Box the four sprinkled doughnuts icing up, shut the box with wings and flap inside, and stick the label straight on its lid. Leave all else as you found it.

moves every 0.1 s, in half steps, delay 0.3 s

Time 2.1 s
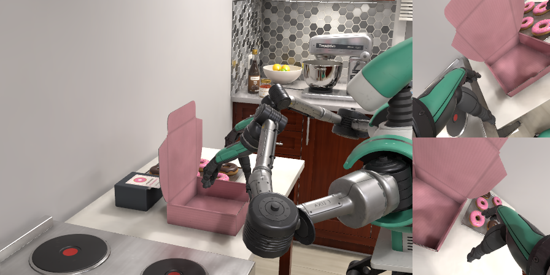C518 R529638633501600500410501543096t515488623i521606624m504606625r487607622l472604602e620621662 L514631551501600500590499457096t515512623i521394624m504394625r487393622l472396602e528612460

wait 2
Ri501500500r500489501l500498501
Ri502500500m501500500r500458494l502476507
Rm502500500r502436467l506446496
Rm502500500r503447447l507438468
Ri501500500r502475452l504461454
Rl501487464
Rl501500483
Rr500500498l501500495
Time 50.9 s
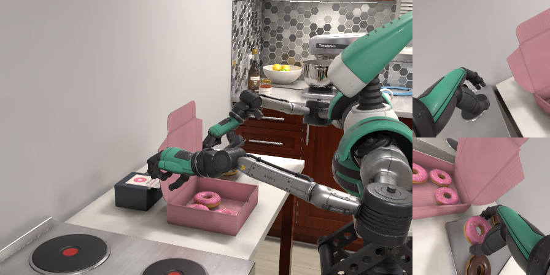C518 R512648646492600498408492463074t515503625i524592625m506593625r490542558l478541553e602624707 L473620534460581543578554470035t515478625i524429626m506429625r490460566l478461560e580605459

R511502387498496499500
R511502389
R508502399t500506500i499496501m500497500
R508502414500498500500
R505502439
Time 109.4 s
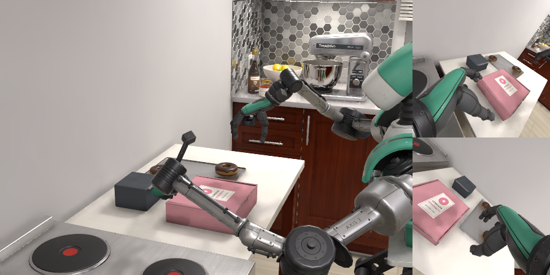C518 R532624632492600501402492520070t515504624i524589625m506589625r490540566l479539559e621622667 L485631547552561559575500434090t515506625i524401625m506401625r490460566l478461559e546629461

hold
hold
hold
hold
hold
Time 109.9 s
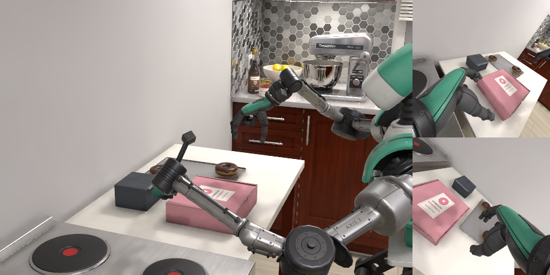C518 R532624632492600501402492520070t515504624i524589625m506589625r490540566l479539559e621622667 L485631547552561559575500434090t515506625i524401625m506401625r490460566l478461559e546629461

hold
hold
hold
hold
hold
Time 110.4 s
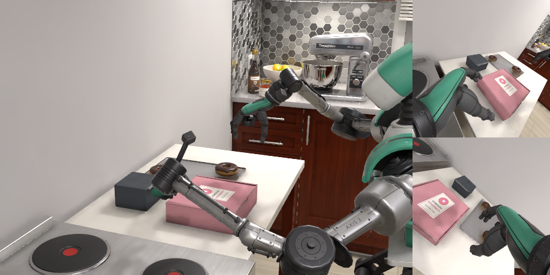C518 R532624632492600501402492520070t515504624i524589625m506589625r490540566l479539559e621622667 L485631547552561559575500434090t515506625i524401625m506401625r490460566l478461559e546629461

done
